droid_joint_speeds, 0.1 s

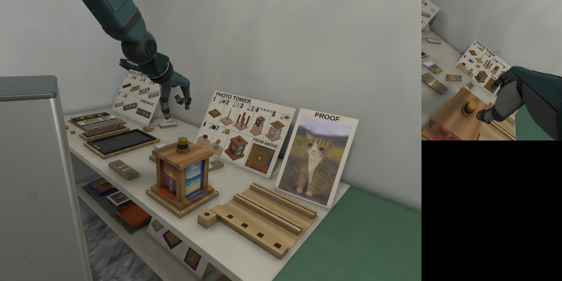R joints 62 3 136 -7 9, 294 -403 312, 17 -12 -98, 35 -92 17, 41, tips 15 8 124, 15 85 126, 7 43 74. Torso joints 775. Base. Camera -406 -129 535, 80 -45 -39, -47 -88 5

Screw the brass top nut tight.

[-0.03, -0.53, 0.43, -0.41, -0.39, 0.57, 0.000, 0.000, 0.000, 0.000, 0.000, 0.000, 0.000, 0.000, 0.000, 0.000, 0.000, 0.000, 0.00]
